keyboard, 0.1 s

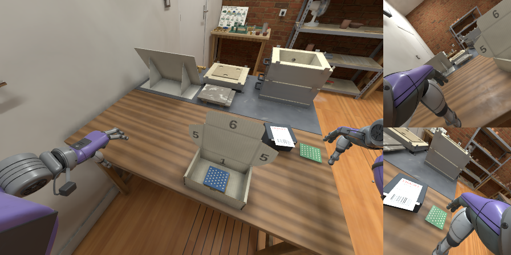R 507 441 325, 0 100 0, 49 0 87, 96, tips 15 -10 123, 24 103 125, 6 103 125, -10 40 66. L -261 415 303, 17 91 39, -36 42 -83, 89, tips 15 5 125, 24 -99 126, 7 -99 125, -10 -40 66. Base. Head 14 45. Camera 1308, 0 71 71, 100 0 0

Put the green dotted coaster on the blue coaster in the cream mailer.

L> x1 B 2 -3 0.7
